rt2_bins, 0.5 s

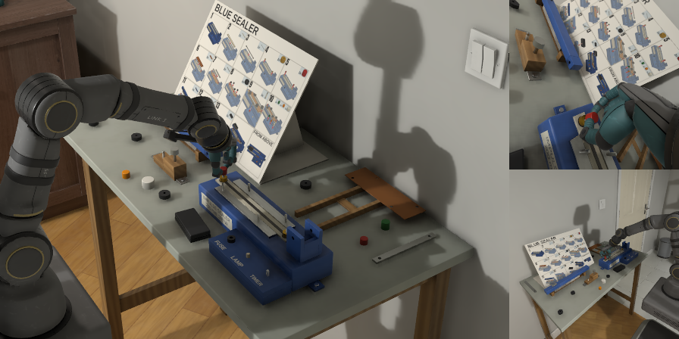R 527 88 78, 0 0 -100, 86 51 0, 5, tips 15 26 90, 15 49 93, 6 38 53. Base. Camera -208 -1176 1018, 45 71 -54, 84 -54 0

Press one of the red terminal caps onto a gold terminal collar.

0 128 128 124 128 128 128 255 128 128 128 128 128 128 128 128 128 128 128 128
